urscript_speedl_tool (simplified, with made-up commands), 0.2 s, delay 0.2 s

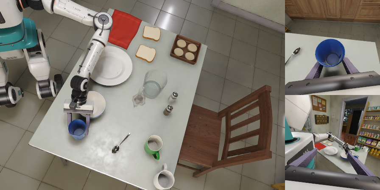R -564 696 496, 89 30 34, 33 8 -94, 128. L -133 1099 321, -1 81 -59, -100 0 1, 68. Camera 1134, 15 89 44, 99 -16 0

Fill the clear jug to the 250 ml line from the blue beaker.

right: speedl(in_tool([0.000, 0.000, 0.000, 0.00, 0.00, 0.00]), a=5)
right: rq_move(0)
left: speedl(in_tool([0.000, 0.000, 0.000, 0.00, 0.00, 0.00]), a=5)
left: rq_move(50)
